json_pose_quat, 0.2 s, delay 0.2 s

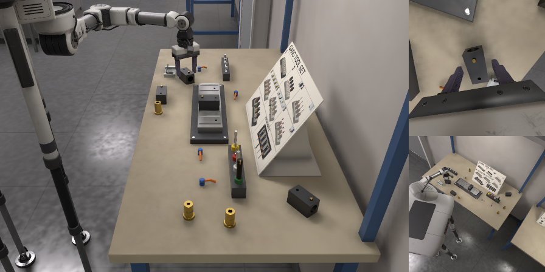R 733 76 904, 0 0 -100, -100 -6 0, 66. Base. Camera 159 -1310 1610, 35 74 -57, 90 -43 0
{"arm": {"position": [0.733, 0.076, 0.904], "rotation": [0.001, -0.729, 0.685, 0.000], "gripper": 0.066}, "base": [0.000, 0.000, 0.000]}

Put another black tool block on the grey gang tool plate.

{"arm": {"position": [0.733, 0.076, 0.888]}}
